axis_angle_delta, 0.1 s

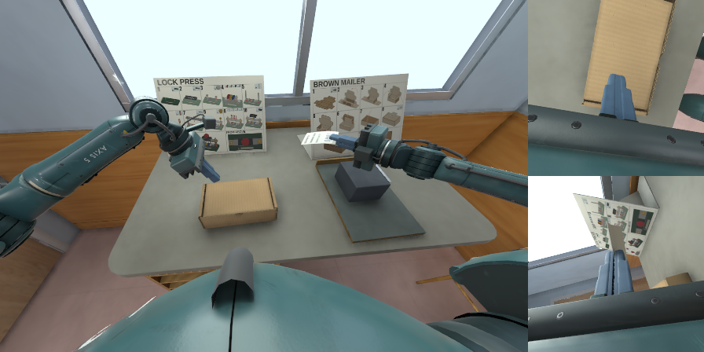R 517 -267 190, 77 62 -17, -11 -13 -99, 0. L 459 85 134, 1 -42 -91, -100 -1 0, 0. Base. Head -7 46. Camera 108 -9 485, 69 -8 -72, -12 -99 0

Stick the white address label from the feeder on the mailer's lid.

right position: 1.3 6.9 -0.3; rotation: 0.11 -0.06 -0.99 16.3; gripper: 0.0
left position: 0.0 0.0 0.0; rotation: -0.97 0.22 -0.11 0.1
base: 0.0 0.0 0.0
